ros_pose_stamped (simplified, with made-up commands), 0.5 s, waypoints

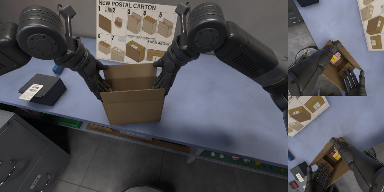R 446 -32 1002, 11 89 -44, 23 -46 -86, 34, tips 74 93 75, 27 141 100, 6 144 112, -17 139 104, -40 123 85. L 448 18 1002, 10 -89 -44, -23 -45 86, 35, tips 73 -94 75, 27 -142 98, 4 -146 110, -16 -137 105, -39 -121 87. Base. Head -6 44. Camera 126 -9 1298, 63 -8 -77, -10 -99 1
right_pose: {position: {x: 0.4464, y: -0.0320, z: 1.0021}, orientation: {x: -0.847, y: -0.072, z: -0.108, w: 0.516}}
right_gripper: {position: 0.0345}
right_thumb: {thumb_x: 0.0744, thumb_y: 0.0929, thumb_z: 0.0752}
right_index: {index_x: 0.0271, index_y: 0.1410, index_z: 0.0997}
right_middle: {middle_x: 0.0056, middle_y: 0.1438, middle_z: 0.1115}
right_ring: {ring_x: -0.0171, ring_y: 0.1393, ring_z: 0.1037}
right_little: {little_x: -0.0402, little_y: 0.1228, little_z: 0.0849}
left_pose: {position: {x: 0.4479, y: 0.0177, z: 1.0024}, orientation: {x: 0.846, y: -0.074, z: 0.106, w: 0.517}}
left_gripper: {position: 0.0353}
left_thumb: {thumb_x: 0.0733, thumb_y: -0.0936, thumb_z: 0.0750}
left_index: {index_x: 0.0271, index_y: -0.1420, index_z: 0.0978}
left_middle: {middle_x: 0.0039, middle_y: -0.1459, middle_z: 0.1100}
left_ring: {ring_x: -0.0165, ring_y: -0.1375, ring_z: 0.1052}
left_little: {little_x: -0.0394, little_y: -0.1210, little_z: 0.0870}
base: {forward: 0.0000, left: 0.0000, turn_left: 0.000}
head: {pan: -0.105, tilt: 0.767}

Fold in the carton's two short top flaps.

right_pose: {position: {x: 0.4499, y: -0.0266, z: 1.0340}, orientation: {x: -0.789, y: -0.040, z: -0.100, w: 0.605}}
right_gripper: {position: 0.0286}
right_thumb: {thumb_x: 0.0341, thumb_y: 0.1087, thumb_z: 0.0733}
right_index: {index_x: 0.0263, index_y: 0.1440, index_z: 0.0960}
right_middle: {middle_x: 0.0034, middle_y: 0.1616, middle_z: 0.0907}
right_ring: {ring_x: -0.0178, ring_y: 0.1477, ring_z: 0.0934}
right_little: {little_x: -0.0407, little_y: 0.1237, little_z: 0.0845}
left_pose: {position: {x: 0.4519, y: 0.0132, z: 1.0343}, orientation: {x: 0.788, y: -0.046, z: 0.097, w: 0.606}}
left_gripper: {position: 0.0272}
left_thumb: {thumb_x: 0.0388, thumb_y: -0.1094, thumb_z: 0.0721}
left_index: {index_x: 0.0265, index_y: -0.1431, index_z: 0.0965}
left_middle: {middle_x: 0.0046, middle_y: -0.1611, middle_z: 0.0914}
left_ring: {ring_x: -0.0182, ring_y: -0.1496, ring_z: 0.0913}
left_little: {little_x: -0.0398, little_y: -0.1228, little_z: 0.0849}
base: {forward: 0.0000, left: -0.0001, turn_left: 0.000}
